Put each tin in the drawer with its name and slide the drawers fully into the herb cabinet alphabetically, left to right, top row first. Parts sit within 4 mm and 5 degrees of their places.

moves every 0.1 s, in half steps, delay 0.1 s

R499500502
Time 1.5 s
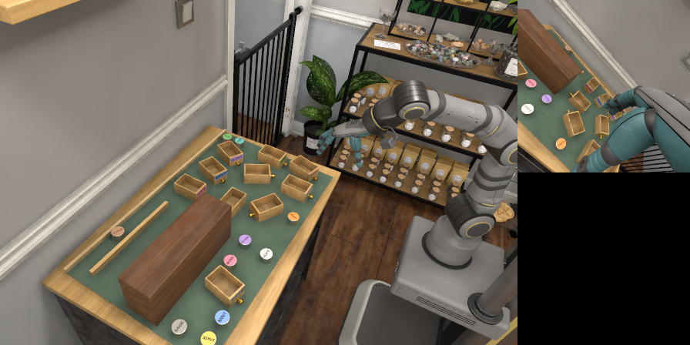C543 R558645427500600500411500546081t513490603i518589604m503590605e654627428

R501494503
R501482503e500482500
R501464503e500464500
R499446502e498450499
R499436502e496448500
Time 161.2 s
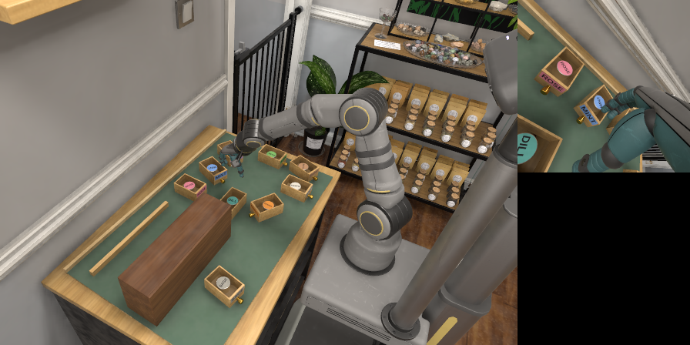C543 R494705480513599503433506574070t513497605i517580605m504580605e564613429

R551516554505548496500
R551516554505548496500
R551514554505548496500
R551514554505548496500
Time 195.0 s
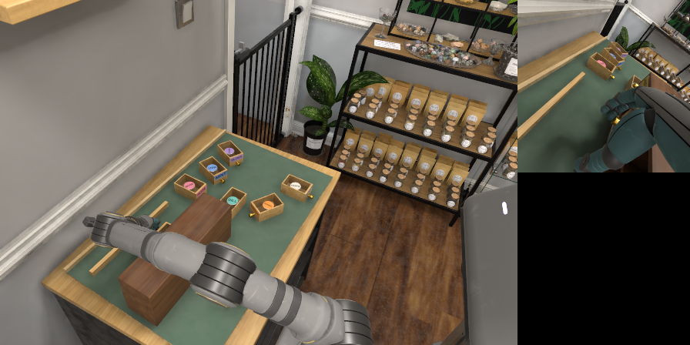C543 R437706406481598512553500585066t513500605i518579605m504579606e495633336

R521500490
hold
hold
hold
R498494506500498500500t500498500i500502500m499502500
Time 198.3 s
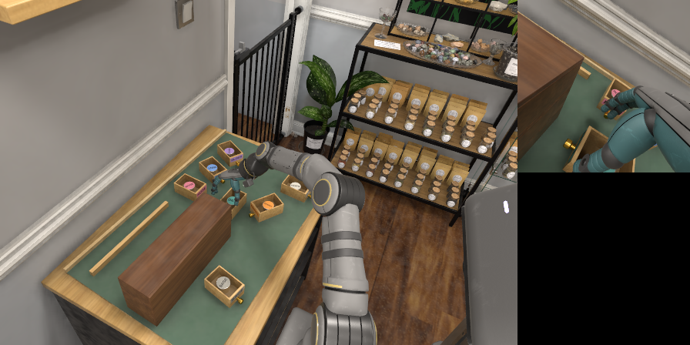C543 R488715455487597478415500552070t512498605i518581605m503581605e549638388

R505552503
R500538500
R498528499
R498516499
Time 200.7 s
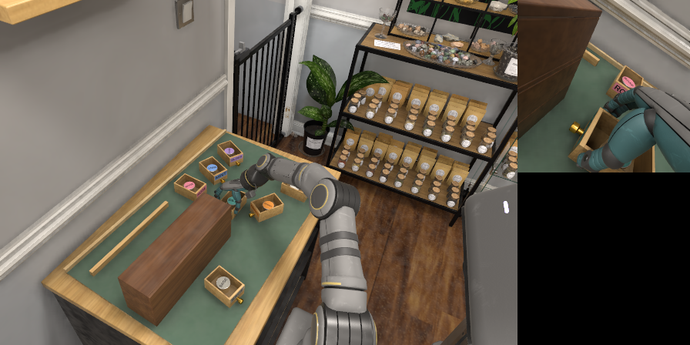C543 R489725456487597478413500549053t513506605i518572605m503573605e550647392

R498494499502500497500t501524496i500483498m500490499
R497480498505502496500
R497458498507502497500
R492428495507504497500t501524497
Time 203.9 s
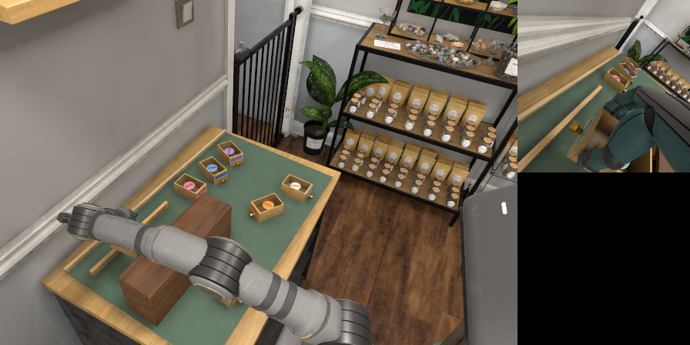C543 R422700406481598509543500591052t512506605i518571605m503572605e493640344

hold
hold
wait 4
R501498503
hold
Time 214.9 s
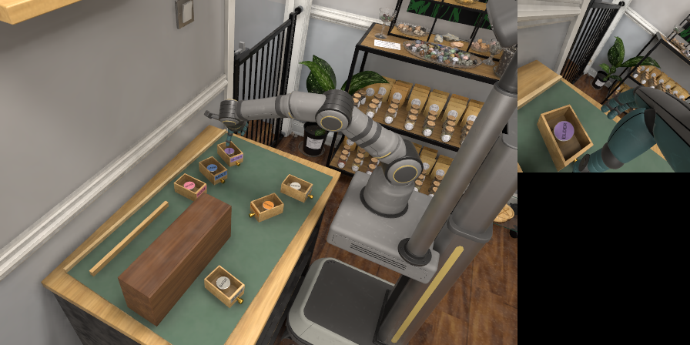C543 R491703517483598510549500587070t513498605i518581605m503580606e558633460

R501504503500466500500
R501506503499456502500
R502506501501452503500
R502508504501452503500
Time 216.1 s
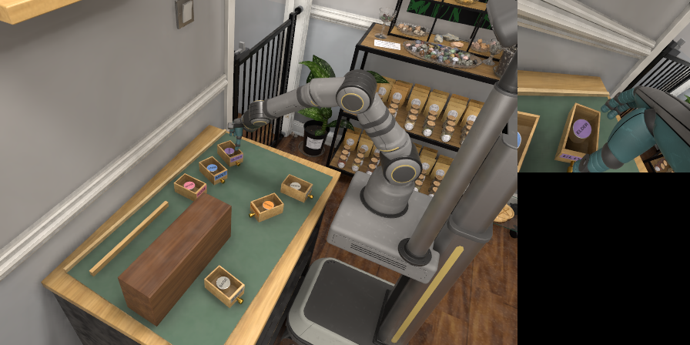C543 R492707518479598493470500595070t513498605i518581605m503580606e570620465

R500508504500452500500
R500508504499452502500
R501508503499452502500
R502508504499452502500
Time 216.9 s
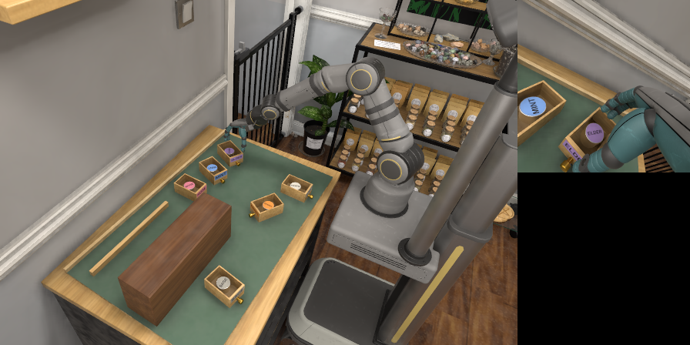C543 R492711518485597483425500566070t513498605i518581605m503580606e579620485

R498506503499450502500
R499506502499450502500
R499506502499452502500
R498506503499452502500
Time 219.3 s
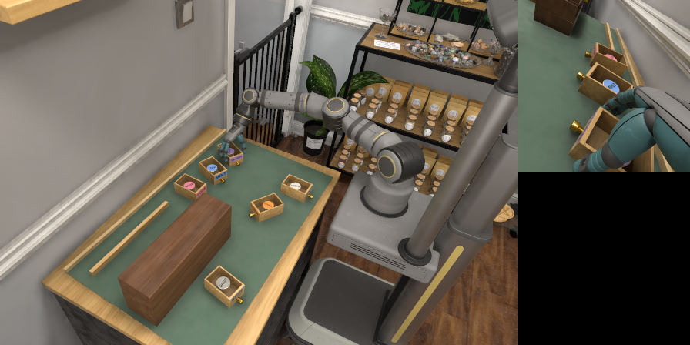C543 R492725519515597479417500444070t513498605i518581605m503580606e573668510

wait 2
Rt500502500i500497500m500498500
Rt500504500i500495500m500496500
Rt500504500m500496500
Rt500504500i500495500m500495500
Rt500504500i500495500m500495500
Rt500504500i500495500m500495500
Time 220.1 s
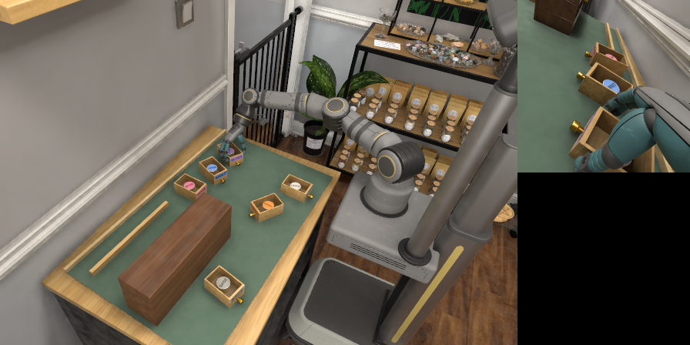C543 R492725519515597479417500444060t513502605i518575605m503575606e573668510

Rt500504500i500495500m500495500
Rt500499500i499500500m500495500
Rt500505500i500497500m500499499
Rt501515500i500491500m500497499
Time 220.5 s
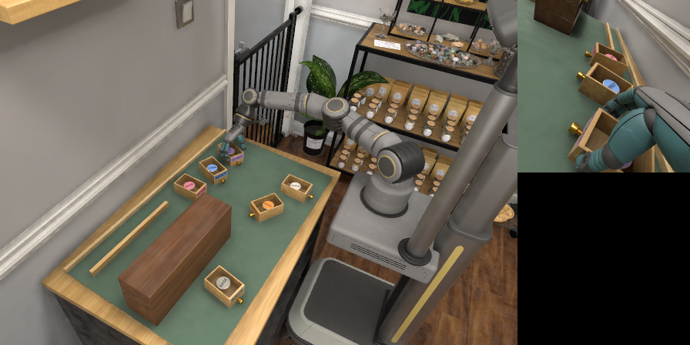C543 R492725519515597479417500444056t513503605i518572605m503571606e573668510

Rt501525498i500485499m500494499
Rt501525497m500493499
Ri499484498m500491499
R500496500502500501500
R500492500503500502500
R500480500505504503500
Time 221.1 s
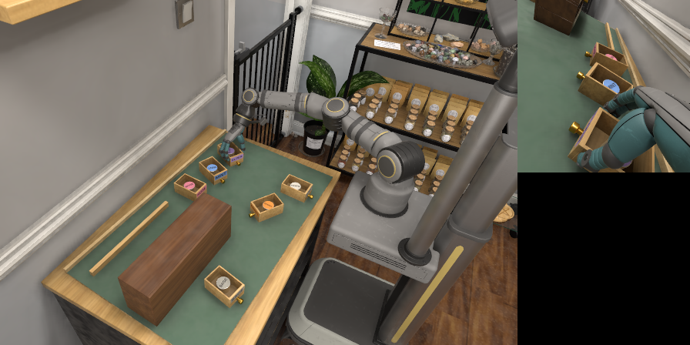C543 R492725519514597479417500444052t513506605i518571605m503572605e574668510

R502470501507510504500e532474521
R499462502505520503500e541468522
R498460503503530502500
R496460507502538501500
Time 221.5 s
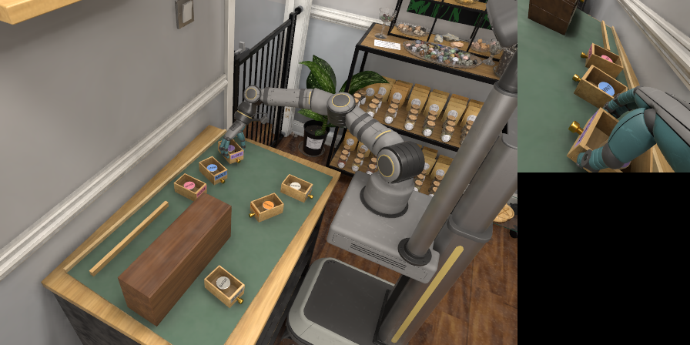C543 R492720519511598481413500450052t513506605i518571605m503572605e580663514

R496462507500542500500
R496464507499544502500
R496464507499546502500
R496466507500546500500
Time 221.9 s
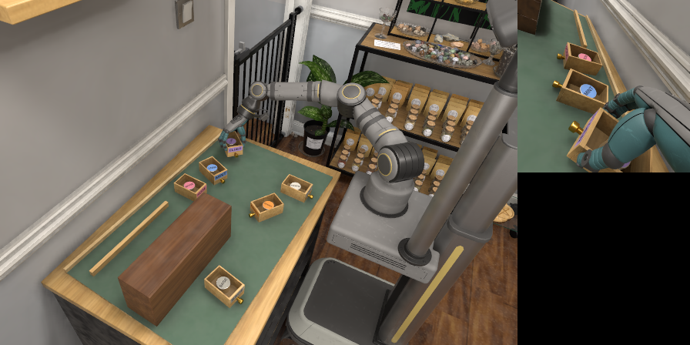C543 R491714520506598479404500473052t513506605i518571605m503572605e586654515

R496466507500546500500
R496466507500546500500
R496466507500546500500
R496466507500546500500
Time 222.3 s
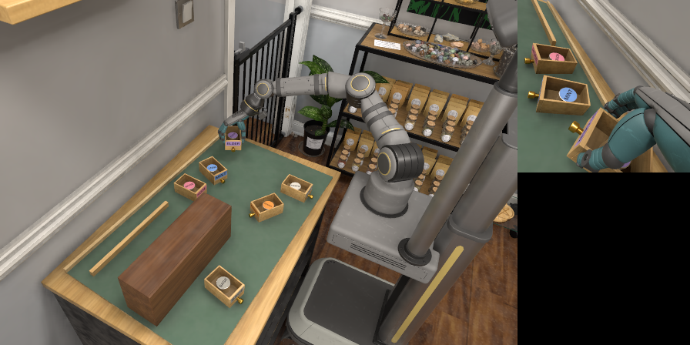C543 R490708522500598479400500501052t513506605i518571605m503572605e590644513

R494466506502548501500
R494468506502548501500
R494468506500546500500
R496468507500546500500
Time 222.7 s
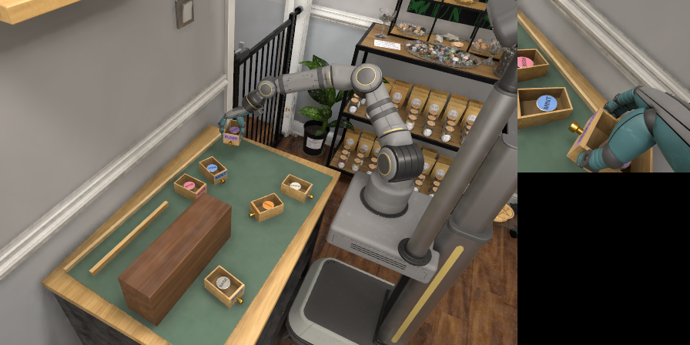C543 R488703523494598480404500529052t513506605i518571605m503572605e589633506

R494468506500546500500
R495468504500544500500e483454446
R495470504500542500500e484464451
R497476505500534500500e487474461
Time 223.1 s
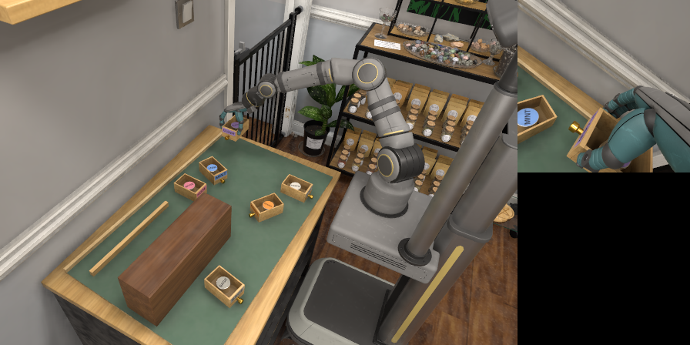C543 R487697524489598482416500554052t513506605i517571605m503572605e586625497

R498482503500524500500
hold
hold
hold
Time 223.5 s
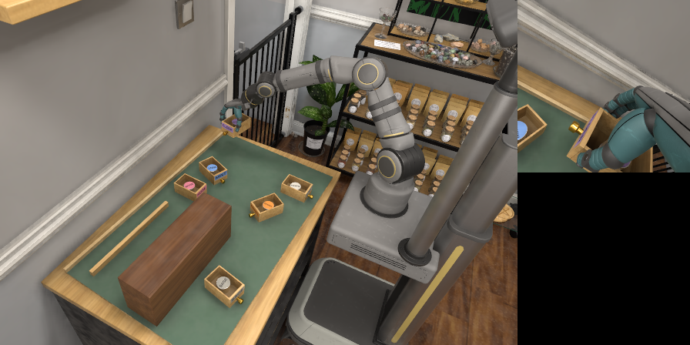C543 R487695524486598483424500565052t513506605i518571605m503572605e585623493

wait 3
B500504500
R499498502500502500500 B500510500
B500518500
B500525500
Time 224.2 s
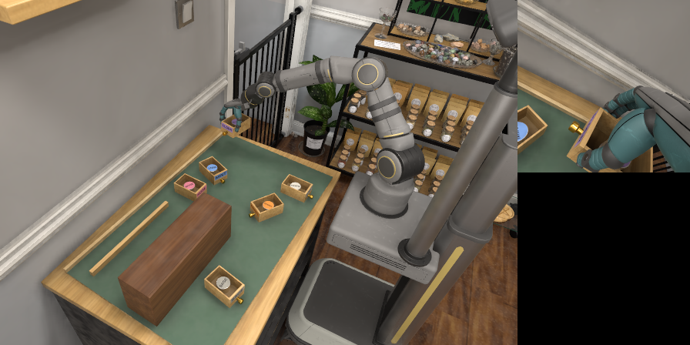C543 R486695523486598483424500565052t513506605i517571605m503572605e584623491

B500533500
B500540500
B500546500
B500552499
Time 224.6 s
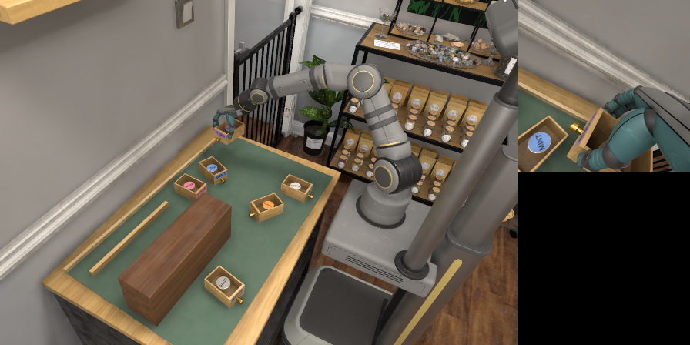C543 R479695509486598483424500565052t513506605i517571605m503572605e576622475

B500557499
R501500498 B500562500
B500566500
B500570500
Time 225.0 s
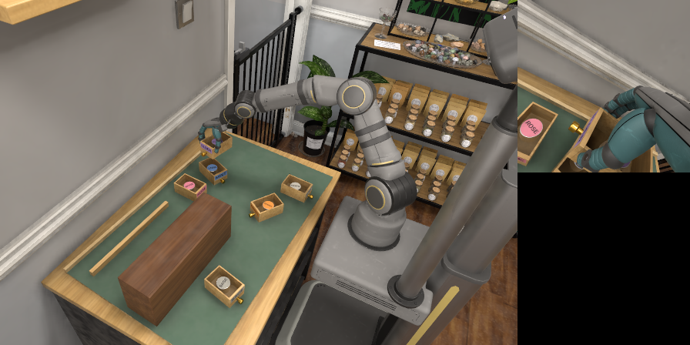C543 R469695488486598483424500565052t513506605i518571605m503572605e565622453

B500572499
B500574499
B500576499
B500576500
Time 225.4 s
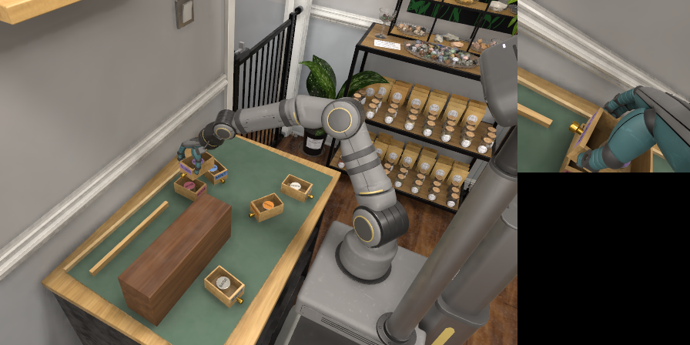C543 R456695461486598484424500566052t513506605i518571605m503572605e552622426

B500576500
B500574500
B500573500
B500570500
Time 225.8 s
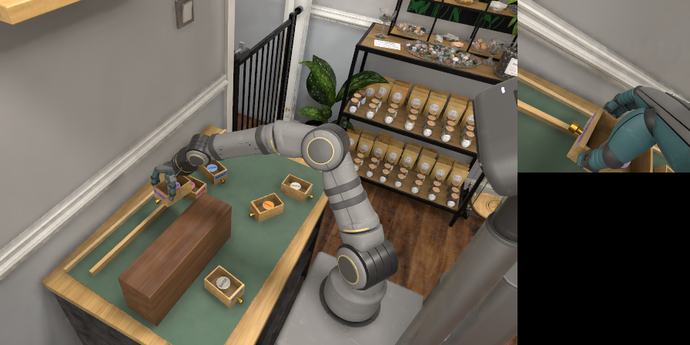C543 R442695433486598484424500566052t513506605i518571605m503572605e538622398

B500566499
B500562499
B500557500
B500552500
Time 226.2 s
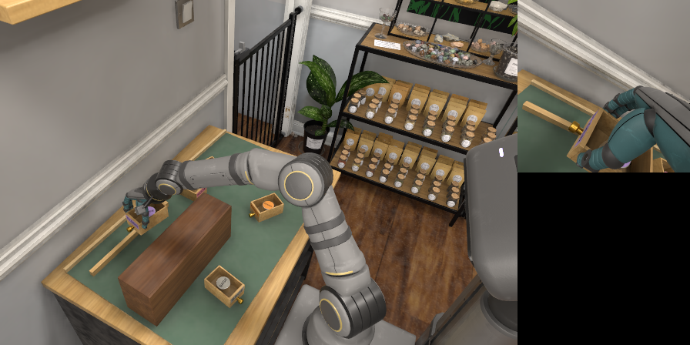C543 R430695409486598484425500566052t513506605i518571605m503572605e526622375

B500546500
B500540499
B500533500
B500525500
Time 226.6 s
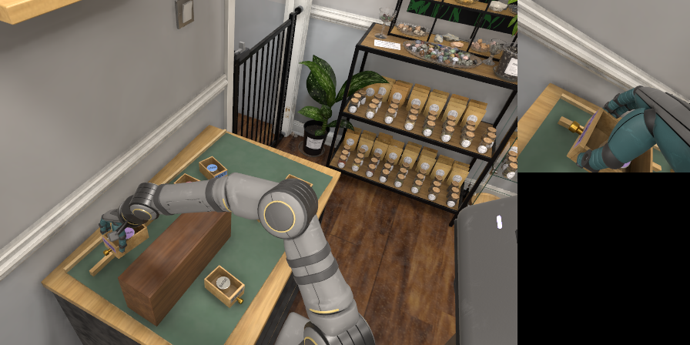C543 R421695393486598484425500566052t513506605i518571605m503572605e518622360

B500518500
B500510500
hold
hold
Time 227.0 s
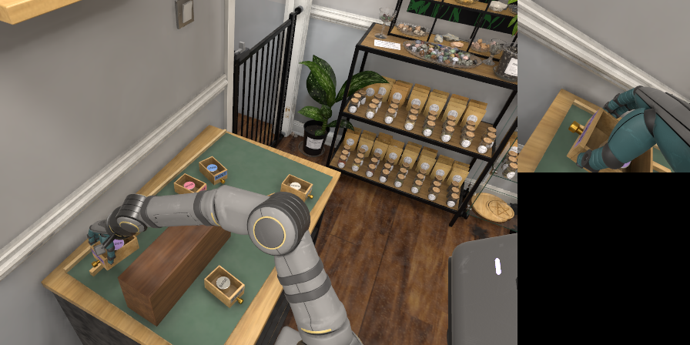C543 R418695387486598484425500566052t513506605i518571605m503572605e516622355

hold
hold
R500496500500504500500
R499492502500512500500
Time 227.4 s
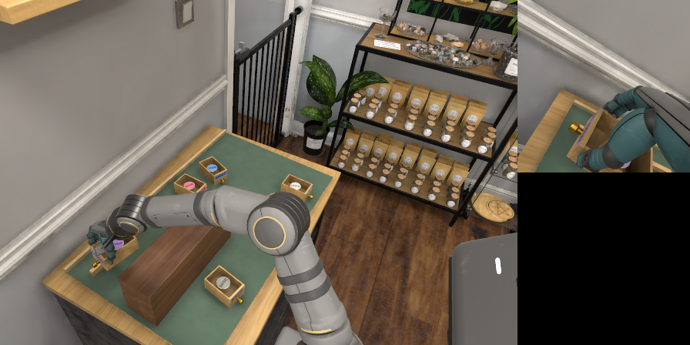C543 R418695387486598484425500566052t513506605i518571605m503572605e516622355

R498486503500522500500
R498480503500530500500
R497476505501538498500
R497474505501542498500
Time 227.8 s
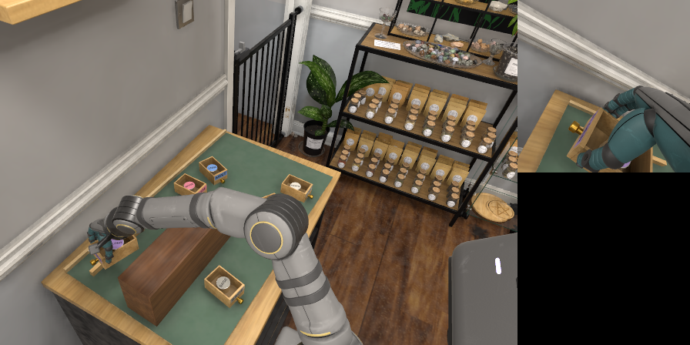C543 R418692388484598485434500575052t513506605i517571605m503572605e514620350

R494474506501544498500
R495476504502546501500
R494478506502546501500
R495484504502546501500
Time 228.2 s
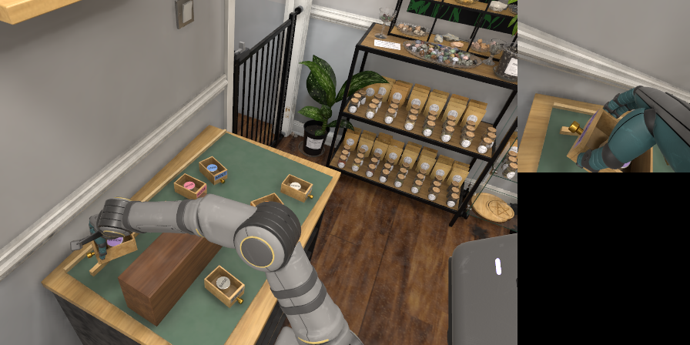C543 R417688389481598490456500590052t513506605i517571605m503572605e510619344

R494490506500544500500
R495494504500544500500
R495496504500544500500t500524497m501492499
R495500504501544498500
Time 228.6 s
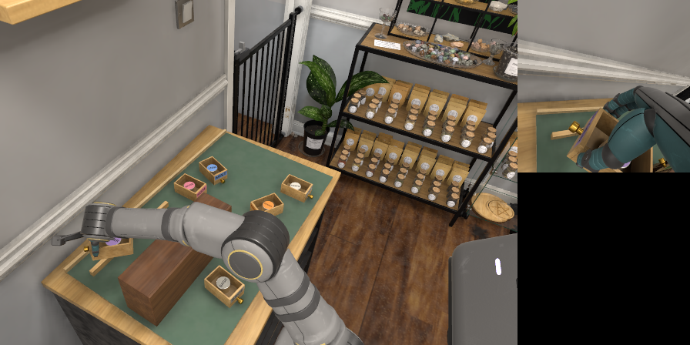C543 R416687389479598496482500598052t513506605i517571605m503572605e504622341

R494502506501544498500
R494508506501546498500
R495518504500546500500
R495530504500544500500
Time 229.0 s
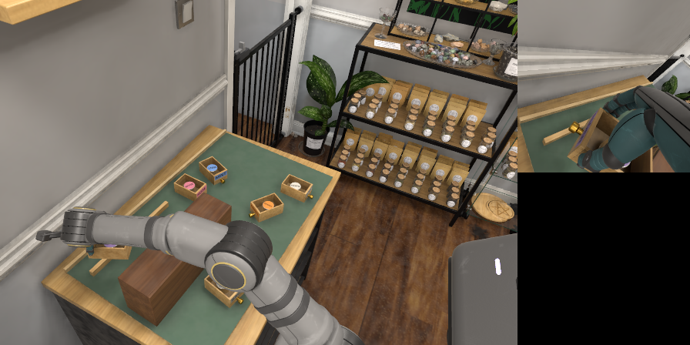C543 R415687390479598502509500600053t512506605i518571605m504572606e497627339

R495544504500542500500
R497554505500540500500
R498558503500534500500
R502554501500526500500
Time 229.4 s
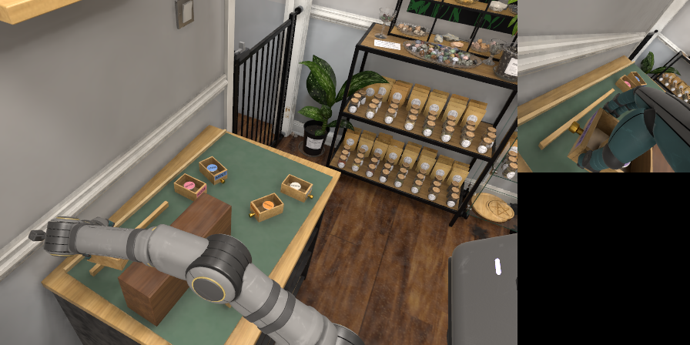C543 R414695391480598507534500594053t512506605i518571605m504572606e490637339

R504542498500516500500t502523497
R506528499
R504514500
hold
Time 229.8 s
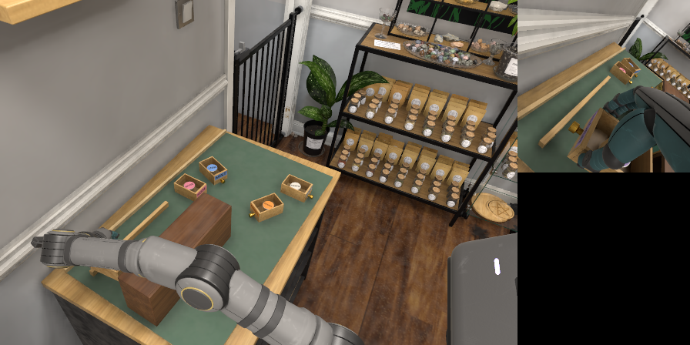C543 R414702391481598509543500590053t512506605i518571605m504572606e488640339

hold
hold
R507490497503504509500t503524497
R513484494508508517500e523458494
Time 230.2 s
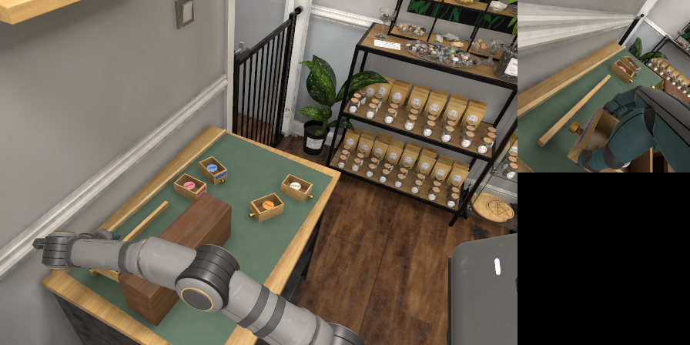C543 R415703391481598509543500590053t512506605i518571605m504572606e488640339

R517484492508506517500
R516490494
R513496494
R510498495
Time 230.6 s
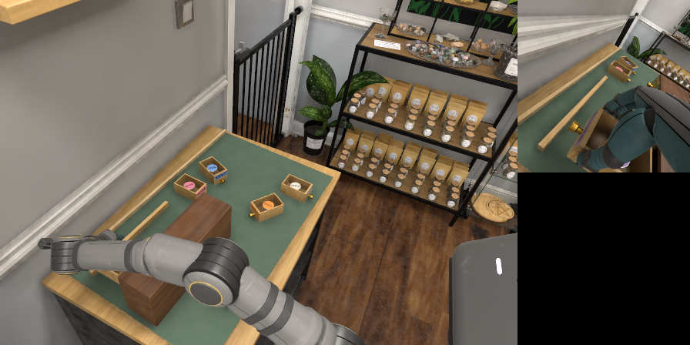C543 R417701390473595514546500589053t513506605i518571605m504572606e492633338

R504494493
R503492492498502499500
R503496495496506495500
R506504499493510488500
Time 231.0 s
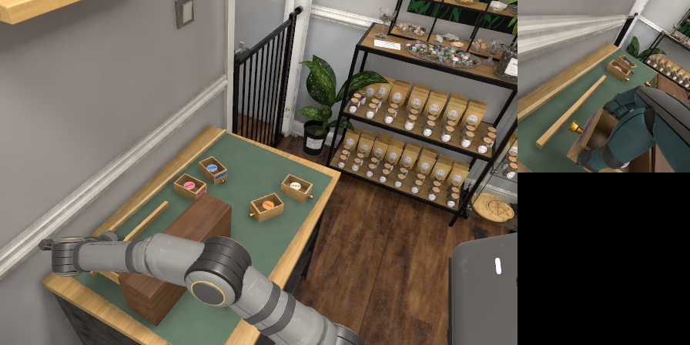C543 R418700389474596513547501589053t512506605i518571605m504572606e492632337

R511510502493512486500
R513510501493512486500
R512506500
hold
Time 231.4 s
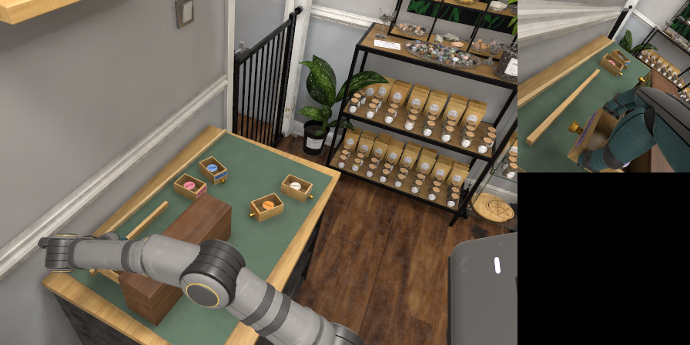C543 R420702389482598511552500585053t512506605i518571605m504572606e490636338

R503500499498502499500
Rt504523497
hold
hold
R507500497
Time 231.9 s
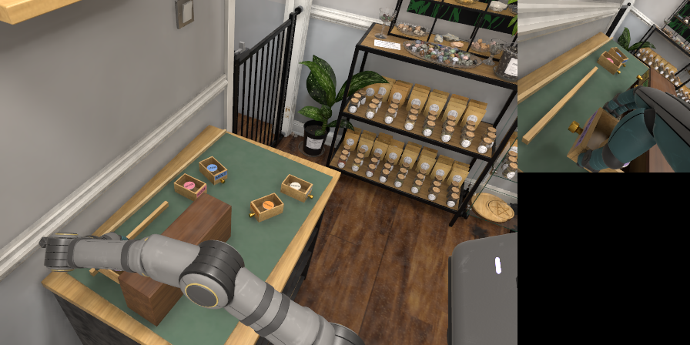C543 R420702389482598510553501585053t512506605i518571605m504572606e490637339

R516500494
R531502485
R545500479
R546500477
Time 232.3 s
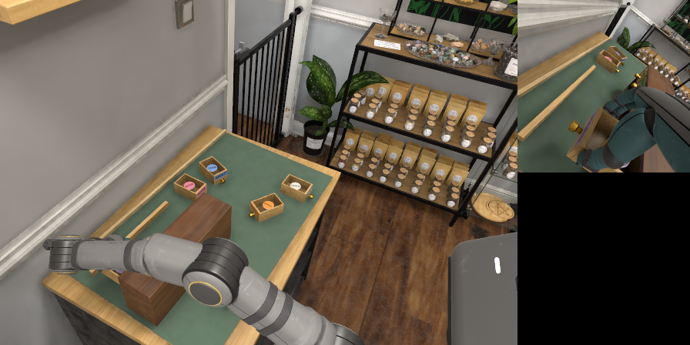C543 R424702387482598510552501585053t513506605i518571605m504572606e493632337

R539500480
R525500487
hold
hold
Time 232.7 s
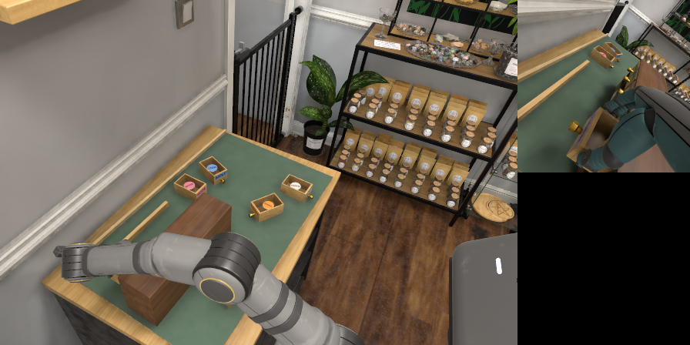C543 R429702384482598510552501585053t513506605i518571605m504572606e496627336

hold
Rt502518498i499488499m500493499
Rt501506500i500496500m500498500
Rt500499500i500501500m500501500
Rt500499500i500501500m500502500
Rt500498500i500502500m500502500
Rt500498500i500502500m500502500
Rt500495500i500506500m500505500
Rt500496500
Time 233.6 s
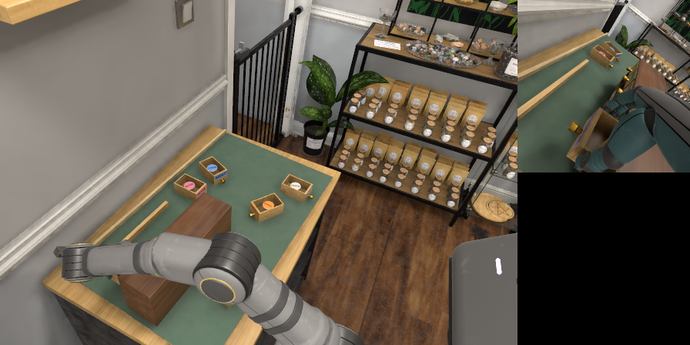C543 R429702384482598510553501585060t513502605i518575605m504575606e496627336

Rt500498500
hold
R496498502
R477500514
R454502523
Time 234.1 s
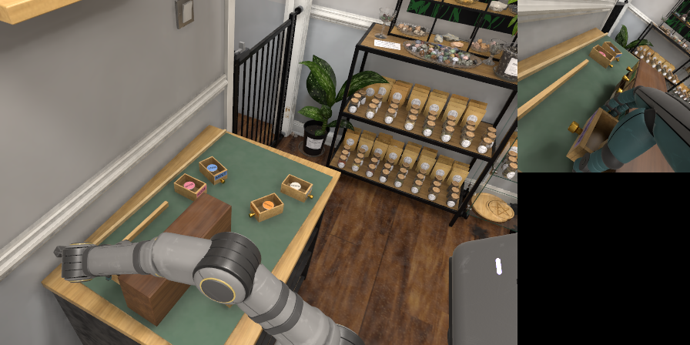C543 R429702384482598510553501585066t513500605i518579605m504579606e495628336

R431510518
R421518501
R433522478
R455520466
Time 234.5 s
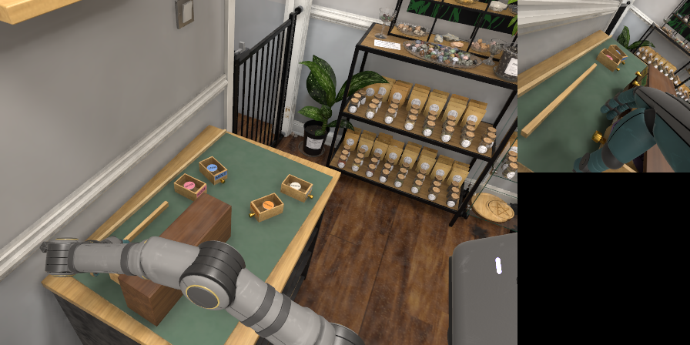C543 R418704386483598510553501585066t513500605i518579605m504579606e487641337

R486510467
R512504474
R537498476
R552498472m499500499
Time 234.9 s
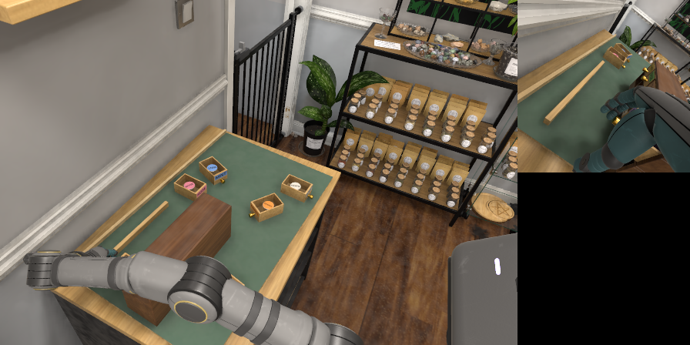C543 R415706381483598510553500585066t513500605i518579605m504579606e487640335

R551498473
R537498479e525462497
R521498490
hold
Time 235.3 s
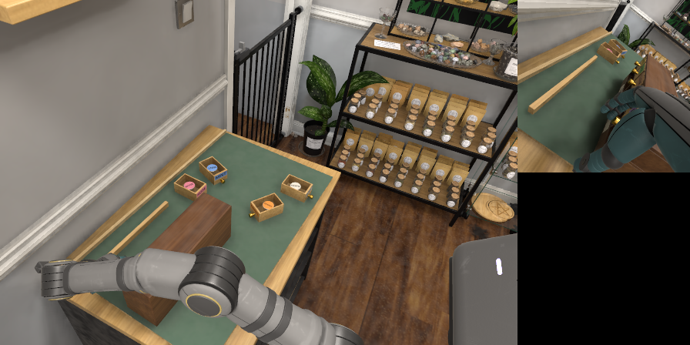C543 R423706376482598510553501585066t513500605i518579605m503579605e491632334

hold
hold
R501492506501500498500t500498500i499502500m499502500
R501482510501496498500
R512462518500488500500m499503501
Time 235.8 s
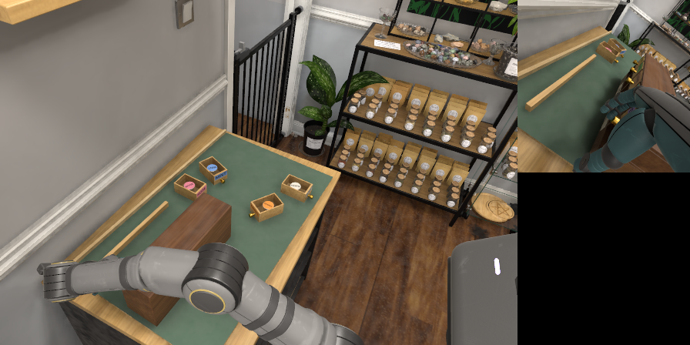C543 R423706376483598510552500585068t513499605i518580605m504579605e492631334

R527442520501480503500
R551434524501470503500m500501500
R570436524502462501500m500499500
R585454527502458501500
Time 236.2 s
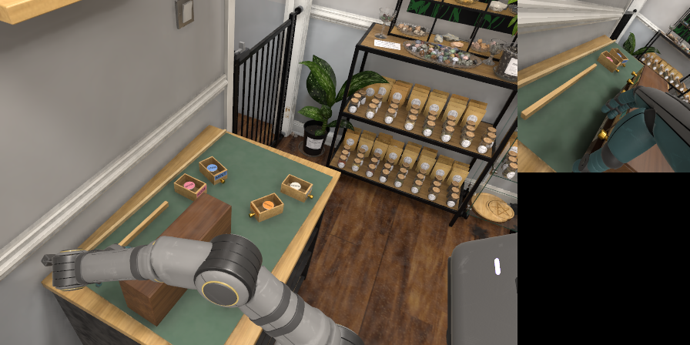C543 R427698379481598509543500590071t513498605i517581605m503582606e498624334

R591472525502456501500
R589490524499458502500
R584500521500460500500
R567502517500468500500
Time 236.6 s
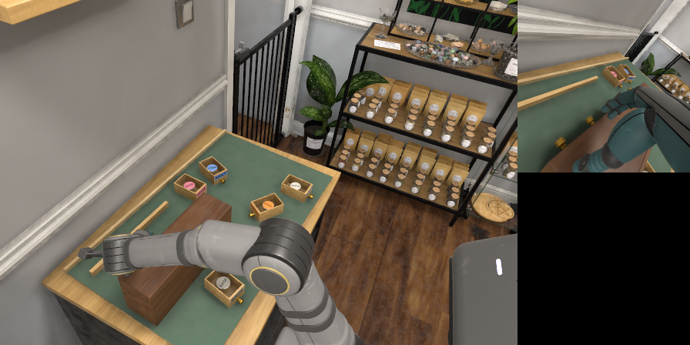C543 R444692383478597504516500599070t513498605i517581605m503581606e520610330

R547502512500476500500
R525502509
hold
R502500504
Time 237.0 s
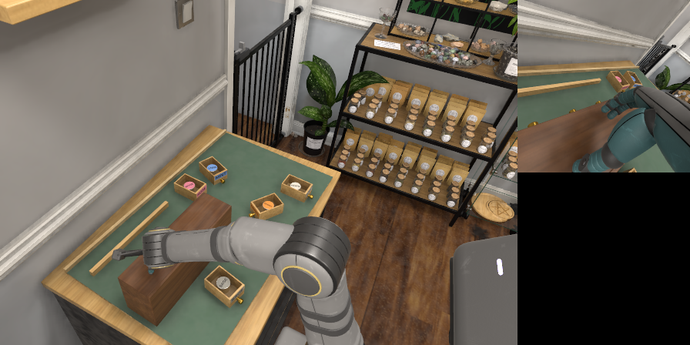C543 R452692385477597501502500600070t513498605i517581605m503581606e525608329

hold
hold
B500497500
B500489500
B500476500
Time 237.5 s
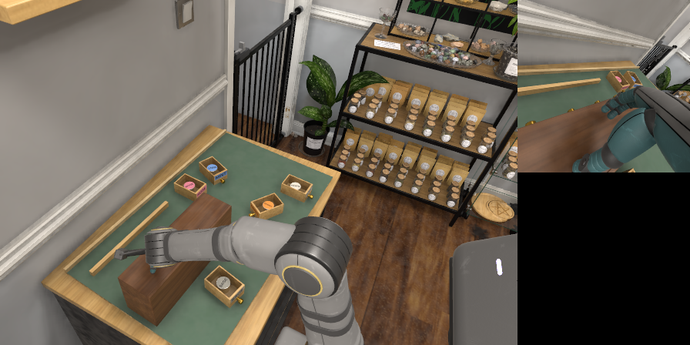C543 R452692386477597501502500600070t513498605i517581605m503581606e526608330

B500464500
B500453501
B500444501
B500437501
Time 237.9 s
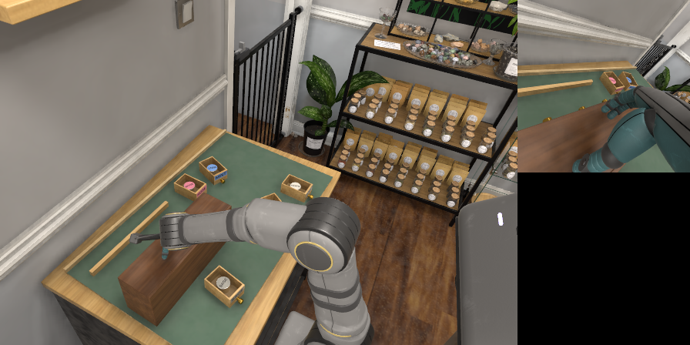C543 R458692397477597501502500600070t513498605i517581605m503581606e531608341

B500433500
B499432500
B499433501
B500438501
